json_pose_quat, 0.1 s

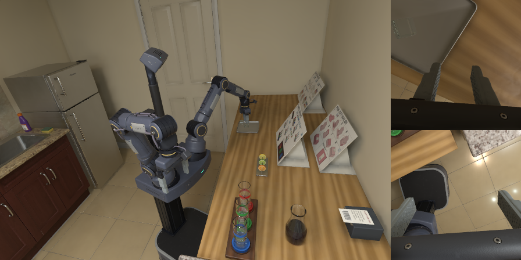R 402 -364 433, 0 0 -100, 0 -100 0, 110. L 173 696 121, 4 -1 -100, 73 -68 4, 40. Base. Camera 908 -803 991, -57 67 -48, 80 59 -13
{"right": {"position": [0.402, -0.364, 0.433], "rotation": [0.001, -1.000, 0.000, -0.002], "gripper": 0.110}, "left": {"position": [0.173, 0.696, 0.121], "rotation": [0.013, 0.916, 0.400, 0.018], "gripper": 0.040}, "base": [0.000, 0.000, 0.000]}

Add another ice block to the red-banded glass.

{"left": {"position": [0.149, 0.749, 0.112], "rotation": [0.006, 0.892, 0.452, 0.008]}}
